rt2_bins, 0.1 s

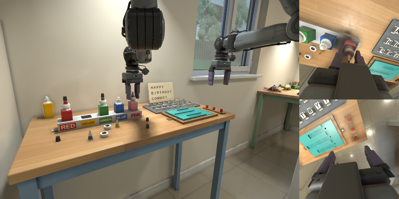R 219 -250 180, 0 0 -100, 0 -100 0, 94. L 285 224 110, 0 -1 -100, 35 -93 1, 39. Base. Camera -459 378 269, 93 -31 -22, -31 -95 2

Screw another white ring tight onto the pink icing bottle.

0 128 128 128 128 128 128 0 128 128 127 127 128 170 148 128 128 128
